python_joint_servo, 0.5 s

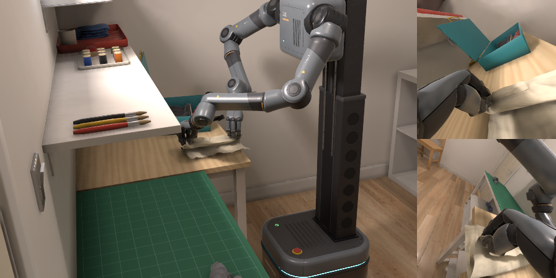R joints 44 53 -99 113 -5 -23 61, 378 0 828, 6 10 -99, 45 89 12, 0, tips 14 46 120, 24 55 124, 6 57 124, -13 51 121. L joints 31 23 -42 76 72 -44 -46, 591 -1 834, 9 -24 -97, -36 90 -26, 0, tips 16 -47 121, 24 -56 124, 6 -54 124, -13 -51 121. Torso joints 757. Base. Camera 957 1779 1581, -23 -90 -38, -96 27 -6
right.servo_j([0.770, 0.928, -1.732, 1.967, -0.087, -0.400, 1.064])
right.gripper.move(0.000)
right.move_thumb(0.014, 0.046, 0.120)
right.move_index(0.024, 0.055, 0.124)
right.move_middle(0.006, 0.057, 0.124)
right.move_ring(-0.013, 0.051, 0.121)
left.servo_j([0.536, 0.401, -0.724, 1.332, 1.263, -0.760, -0.803])
left.gripper.move(0.000)
left.move_thumb(0.016, -0.047, 0.121)
left.move_index(0.024, -0.056, 0.124)
left.move_middle(0.006, -0.054, 0.124)
left.move_ring(-0.013, -0.051, 0.121)
torso.move(0.757)
base.move(0.000, 0.000, 0.000)

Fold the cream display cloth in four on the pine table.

right.servo_j([0.791, 0.842, -1.758, 1.907, -0.094, -0.413, 1.089])
right.move_thumb(0.019, 0.063, 0.113)
right.move_index(0.023, 0.042, 0.119)
right.move_middle(0.006, 0.050, 0.121)
left.servo_j([0.523, 0.428, -0.697, 1.306, 1.326, -0.772, -0.885])
left.move_thumb(0.020, -0.063, 0.113)
left.move_index(0.023, -0.042, 0.118)
left.move_middle(0.006, -0.049, 0.121)
